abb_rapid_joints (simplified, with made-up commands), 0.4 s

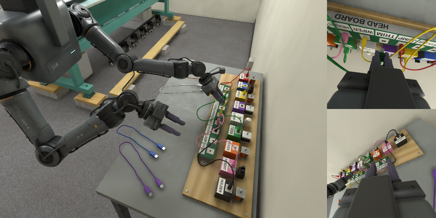R joints 25 20 -19 112 -7 -69 62, 658 -199 199, 89 0 -45, -22 -88 -43, 33. L joints 54 -17 14 47 21 -51 146, 825 132 92, 70 -11 -70, 15 99 0, 15. Torso joints 387. Base. Camera 713 -653 734, -17 70 -69, 97 24 0
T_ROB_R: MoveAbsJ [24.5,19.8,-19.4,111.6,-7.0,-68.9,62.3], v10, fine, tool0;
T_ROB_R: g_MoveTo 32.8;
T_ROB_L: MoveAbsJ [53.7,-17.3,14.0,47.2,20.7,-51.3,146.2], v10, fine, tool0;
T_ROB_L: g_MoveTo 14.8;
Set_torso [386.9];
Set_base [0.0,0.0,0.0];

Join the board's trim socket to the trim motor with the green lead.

T_ROB_R: MoveAbsJ [24.5,19.7,-19.3,111.6,-7.0,-68.9,62.3], v10, fine, tool0;
T_ROB_L: MoveAbsJ [52.8,-17.4,14.8,46.1,20.1,-48.8,146.3], v50, fine, tool0;
T_ROB_L: g_MoveTo 0.0;
